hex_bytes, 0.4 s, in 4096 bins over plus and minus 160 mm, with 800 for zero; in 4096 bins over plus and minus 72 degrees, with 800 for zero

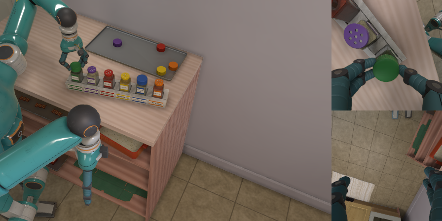R -133 797 440, 0 100 0, 5 0 100, 126, tips 0 -75 146, 12 74 147, -12 74 147. L -309 948 1039, 0 100 0, -79 0 -61, 36, tips 0 27 145, 12 -26 146, -12 -26 146. Base. Camera 1947, 6 76 65, 100 -8 0

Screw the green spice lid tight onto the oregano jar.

8008008008008008000008008008008008008008008008007F5805809807803D51D49800800800800800800800800800800800800
